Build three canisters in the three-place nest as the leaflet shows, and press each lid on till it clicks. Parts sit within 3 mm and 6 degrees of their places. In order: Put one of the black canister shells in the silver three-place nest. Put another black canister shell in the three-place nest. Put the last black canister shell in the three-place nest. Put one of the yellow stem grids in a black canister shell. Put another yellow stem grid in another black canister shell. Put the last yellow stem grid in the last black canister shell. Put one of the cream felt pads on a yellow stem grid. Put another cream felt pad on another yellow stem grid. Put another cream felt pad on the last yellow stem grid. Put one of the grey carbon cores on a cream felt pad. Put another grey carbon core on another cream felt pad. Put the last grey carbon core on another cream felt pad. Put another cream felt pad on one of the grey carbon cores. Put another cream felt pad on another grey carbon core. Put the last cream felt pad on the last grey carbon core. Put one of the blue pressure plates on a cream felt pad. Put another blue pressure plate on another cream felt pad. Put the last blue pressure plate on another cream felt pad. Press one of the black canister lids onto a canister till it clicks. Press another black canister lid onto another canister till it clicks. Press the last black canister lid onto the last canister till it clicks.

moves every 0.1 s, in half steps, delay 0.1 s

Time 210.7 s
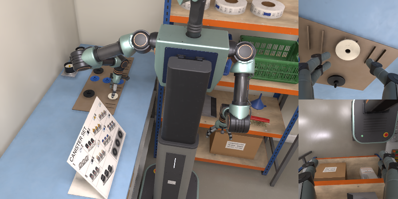C542 R625838544500600501401500517126t500425646i512574647m488574647e615737477 L452793597474597497511499401076t500547646i512454647m488454647e423701544

L503510500
L504524499t500496500i500504500m500504500
L504534499t500495500i500505500
L501534499m500505500
L501526499t500495500i500505500m500505500
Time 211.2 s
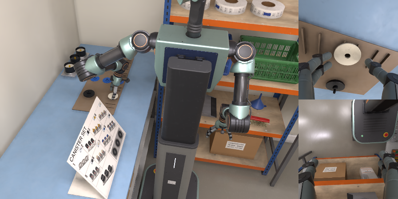C542 R625838544500600501401500517126t500425646i512574647m488574647e615737477 L453799597475597496511499401069t500544646i512458647m488457647e428711537

L501518499t500496500i500505500m500505500
Lt500495500i500505500m500505500
L503502500t500495500i500505500m500505500
Lt500501500i500501500m500505500
Lt500498500i500502500m500502500
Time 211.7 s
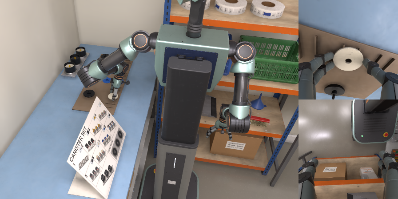C542 R625838544500600501401500517126t500425646i512574647m488574647e615737477 L453802597474597497511500401060t500539646i512462647m488463647e433717533

hold
Lm500500499
L500498500
L499488504
L493476510500502500500
L478470527500508500500
L463472545500512500500
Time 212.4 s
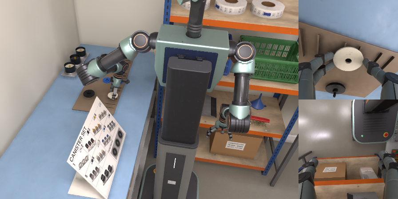C542 R625838544500600501401500517126t500425646i512574647m488574647e615737477 L452800598474597497511500401061t500540646i512462647m488462646e430714536

L444472560500516500500
L434472564500518500500
L427470565499520499500
L423470564499522499500
L417472561496520496500
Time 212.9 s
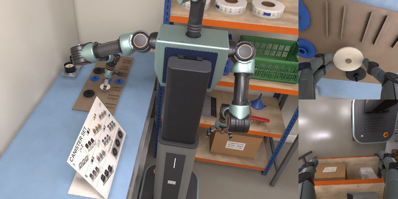C542 R625838544500600501401500517126t500425646i512574647m488574647e615737477 L436793613474597500496499400061t500540646i512462647m488462646e422695552

L416472557494520494500
L413472554496520496500
L410474548499522499500
L409476541503524500500
L406474538506524503500
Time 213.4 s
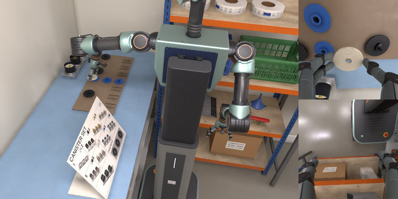C542 R625838544500600501401500517126t500425646i512574647m488574647e615737477 L413786628478598501477496403061t500540646i512462647m488462646e421689558

L406474535507524504500
L405474531508524506500
L401474527506522506500
L399476522503522503500
L412482516501520501500
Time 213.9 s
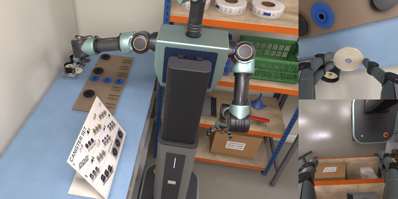C542 R625838544500600501401500517126t500425646i512574647m488574647e615737477 L390780636477597510458500409061t500540646i512462647m488462646e422694560

L423484510500516503500
L441486505500512503500
L459490501500508503500
L479492498500506503500
hold
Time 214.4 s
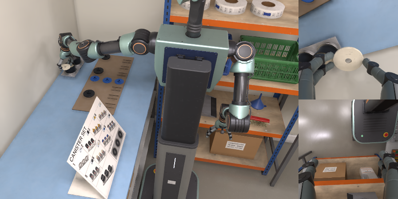C542 R625838544500600501401500517126t500425646i512574647m488574647e615737477 L368776640479597514445501416061t500540646i512462647m488462646e428703569

L500496497
hold
hold
B507500500
B520501500
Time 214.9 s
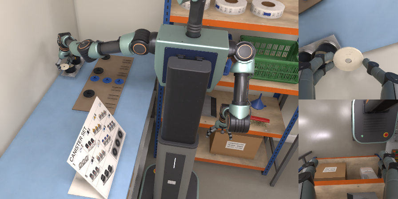C542 R625838544500600501401500517126t500425646i512574647m488574647e615737477 L367776640478597515444500417061t500540646i512462647m488462646e428703570

B535502500
B548502500
B557502500
B562503500
B561503500
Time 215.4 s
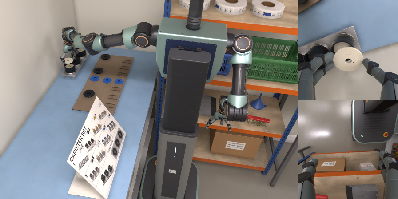C542 R627838567500600501401500517126t500425646i512574647m488574647e617738496 L370776662478597515444500417061t500540646i512462647m488462646e431703590

B560503501
B552503501
L501496496 B541502500
B529501500
B514501500
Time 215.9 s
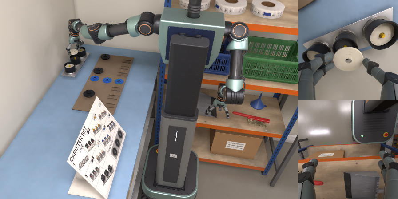C542 R630838593500600500401500517126t500425646i512574647m488574647e621737525 L373776688478597514444500417061t500540646i512462647m488462646e434703618

hold
hold
hold
hold
hold
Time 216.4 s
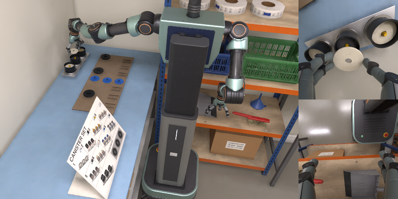C542 R631838594500600501401500517126t500425646i512574647m488574647e621737528 L373775690478596515444500417061t500540646i512462647m488462646e434703621

hold
hold
hold
L501506496
L501516499
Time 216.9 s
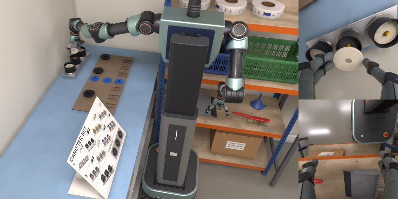C542 R631838595500600501401500517126t500425646i512574647m488574647e621737529 L373776691478597515444500417061t500540646i512462647m488462646e434703622

L503518500
L501510499
L501504499
hold
hold
